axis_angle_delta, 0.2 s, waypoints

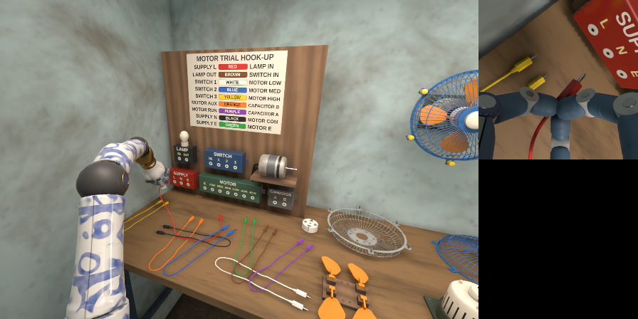R 620 333 118, 53 10 -84, 37 -92 13, 1, tips 0 -9 133, 6 3 130, -7 7 134. Base. Camera -66 -306 547, 88 35 -33, 37 -93 2

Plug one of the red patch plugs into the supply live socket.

position: 2.1 1.9 -2.4; rotation: 0.15 -0.88 -0.45 3.9; gripper: 0.0; thumb: 0.0 0.6 -0.4; index: -0.5 -0.3 -0.4; middle: 0.8 -0.7 -0.8
base: 0.0 0.0 0.0
